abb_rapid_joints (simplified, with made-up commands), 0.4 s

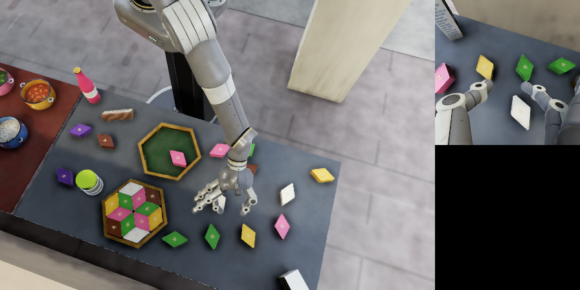R joints -59 66 13 98 70 -41 63, 388 582 910, 54 33 -78, 56 -83 4, 55, tips 0 -40 176, 30 124 157, 0 38 178, -30 124 157. Torso joints 972. Camera 628 681 2034, -33 -23 -92, -60 80 2
MoveAbsJ [-59.4,65.7,12.8,97.8,69.5,-41.2,63.4], v10, fine, tool0;
g_MoveTo 54.5;
Set_thumb [0.0,-40.2,176.0];
Set_index [30.3,124.1,157.1];
Set_middle [0.0,37.6,178.1];
Set_ring [-30.3,124.1,157.1];
Set_torso [971.6];

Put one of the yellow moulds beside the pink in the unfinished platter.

MoveAbsJ [-62.9,74.4,13.1,75.7,93.5,-38.2,41.6], v300, fine, tool0;
g_MoveTo 54.8;
Set_thumb [0.0,-40.6,176.1];
Set_index [30.3,124.0,157.0];
Set_middle [0.0,37.8,178.1];
Set_ring [-30.3,124.0,157.0];
